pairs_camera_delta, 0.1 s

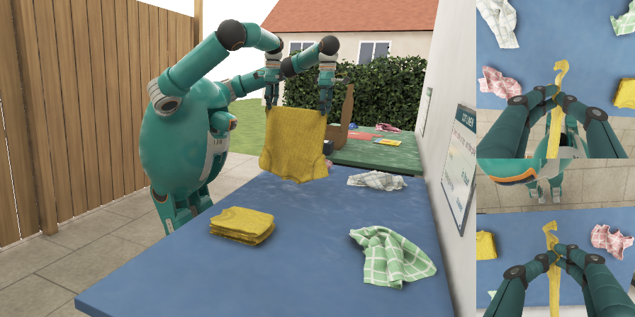R 132 -217 1323, -4 96 26, 44 -22 87, 0, tips 0 -7 145, 12 6 146, -12 5 147. L 325 -181 1226, -1 96 27, -45 23 -86, 0, tips 0 8 146, 12 -5 147, -12 -4 147. Base. Camera 1290, 4 -97 -26

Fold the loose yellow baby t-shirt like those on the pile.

R: position x=+14 y=+3 z=+31 rotation rx=+0.2 ry=+0.5 rz=-0.1 thumb thumb_x=+0 thumb_y=+23 thumb_z=-14 index index_x=+0 index_y=-17 index_z=-9 middle middle_x=+0 middle_y=-18 middle_z=-10 | L: position x=+12 y=+4 z=+25 rotation rx=+0.0 ry=+0.4 rz=+0.1 thumb thumb_x=+0 thumb_y=-24 thumb_z=-14 index index_x=+0 index_y=+20 index_z=-11 middle middle_x=+0 middle_y=+18 middle_z=-10 | base forward=+0 left=+0 turn_left=+0.0
